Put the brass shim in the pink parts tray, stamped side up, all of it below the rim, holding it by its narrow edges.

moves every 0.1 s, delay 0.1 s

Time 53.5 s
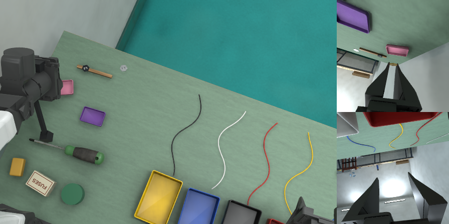C576 R582714254529539587406494534075 L431734329514581557401508513017

L499522505496500505500
L499522505496500505500
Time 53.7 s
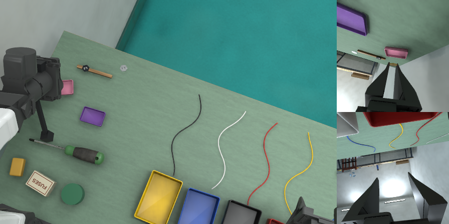C576 R582714254529539587406494534075 L431737330513582555401507513017

L499519505497501504500
L499513504498501503500
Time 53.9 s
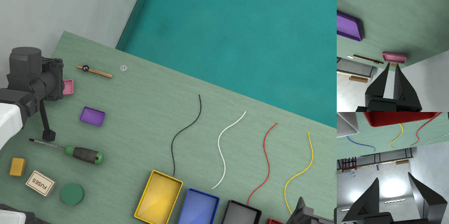C576 R582714254529539587406494534075 L431741330510584553401504513017

L500508504
hold
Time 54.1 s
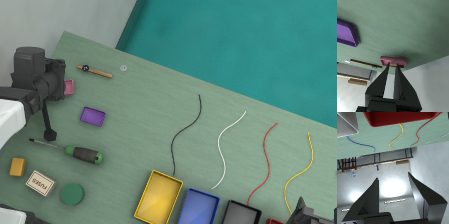C576 R582714254529539587406494534075 L430744330509586551401503513017

hold
hold
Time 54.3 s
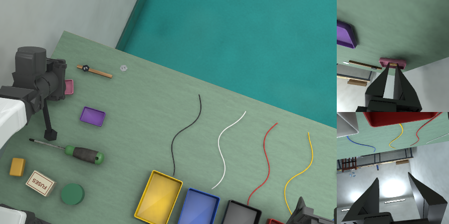C576 R582714254529539587406494534075 L430744331509586551401502513017

L500502502500500501509
hold
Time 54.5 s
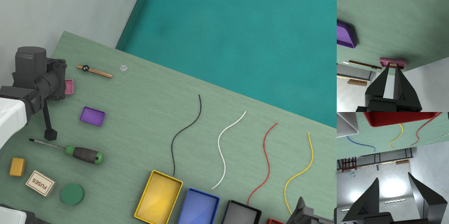C576 R582714254529539587406494534075 L430744331509586551401502513017

hold
hold
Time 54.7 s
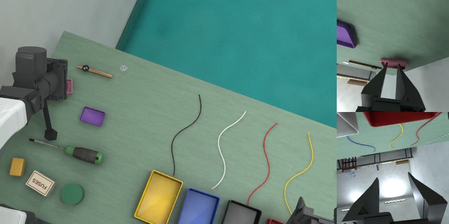C576 R582714254529539587406494534075 L430744331509586551401502513026

L500501502
L500498502
L500494501
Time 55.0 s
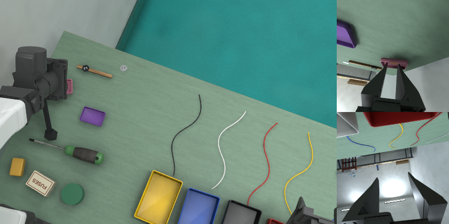C576 R582714254529539587406494534075 L430744331509585551401502513026

L499484498
L498473494500500501519
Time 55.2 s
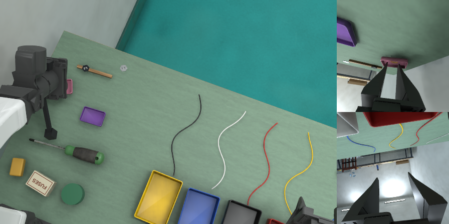C576 R582714254529539587406494534075 L430743331509585551401502513026

L497459488
L497451480501501501536
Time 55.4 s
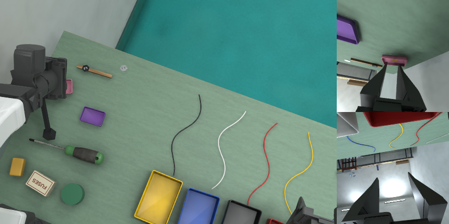C576 R582714254529539587406494534075 L430739330508586550401502513045

L497451472
L495458467
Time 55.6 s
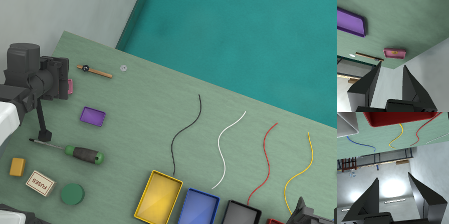C576 R582714254529539587406494534075 L430733327508586551401502514067

L495470470
L496480478
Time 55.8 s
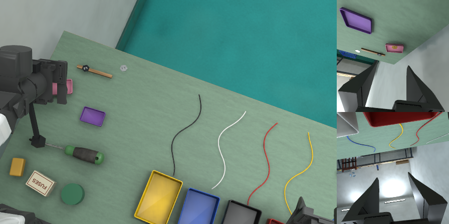C576 R582714254529539587406494534075 L429725322508586551401501514075

L498488488500500500500
L500494494
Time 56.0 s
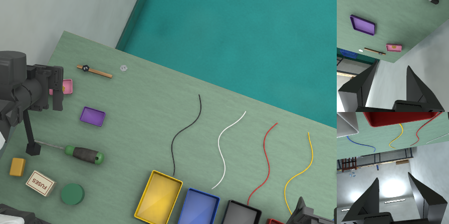C576 R582714254529539587406494534075 L428721317508586551401502513075

hold
hold
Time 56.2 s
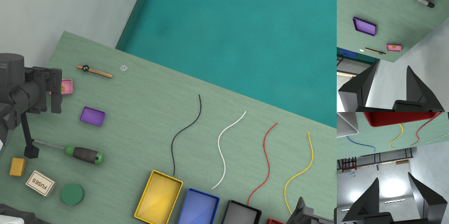C576 R582714254529539587406494534075 L428720317508586551401502514075

hold
hold
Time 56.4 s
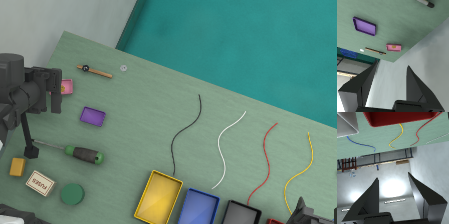C576 R582714254529539587406494534075 L428720317508586551401502514075

hold
hold
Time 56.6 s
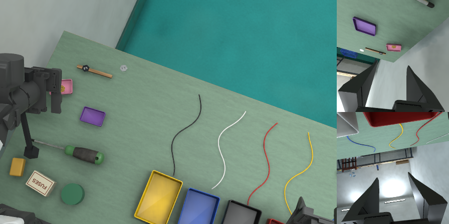C576 R582714254529539587406494534075 L428720317508586551401502514075

hold
hold
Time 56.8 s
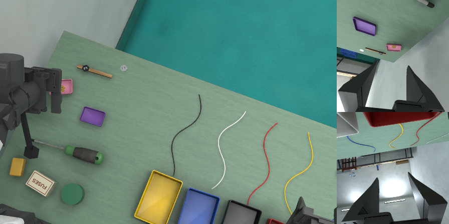C576 R582714254529539587406494534075 L428720317508586551401502514075

hold
hold
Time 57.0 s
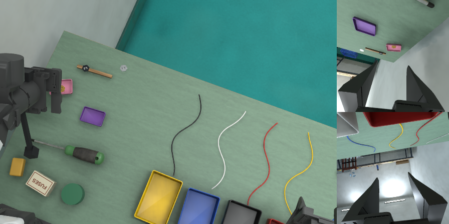C576 R582714254529539587406494534075 L428720317508586551401502514075

done
